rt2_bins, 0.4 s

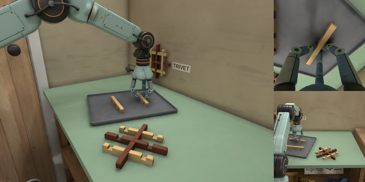R 611 -129 25, 0 0 -100, 94 -34 0, 17, tips 0 -18 147, 12 8 147, -14 9 146. Camera 127 -696 332, 58 73 -35, 78 -62 0

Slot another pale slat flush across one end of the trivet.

0 128 128 152 128 128 128 252 128 128 128 129 127 128 127 128 128
